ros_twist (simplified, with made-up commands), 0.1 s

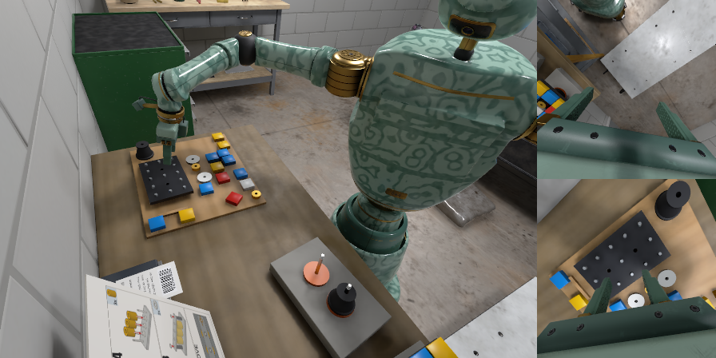R 374 -645 106, 9 -14 -99, -89 -45 -1, 53. L 506 355 257, 0 0 -100, 0 100 0, 110. Base. Camera 882 -148 625, -70 -25 -67, -40 91 7

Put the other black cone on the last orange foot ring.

right_twist: {linear: {x: -0.070, y: -0.231, z: -0.017}, angular: {x: -0.04, y: -0.03, z: -0.23}}
right_gripper: {position: 0.053}
left_twist: {linear: {x: 0.000, y: 0.000, z: 0.000}, angular: {x: 0.00, y: 0.00, z: 0.00}}
left_gripper: {position: 0.110}
cmd_vel: {linear: {x: 0.000, y: 0.000}, angular: {z: 0.00}}
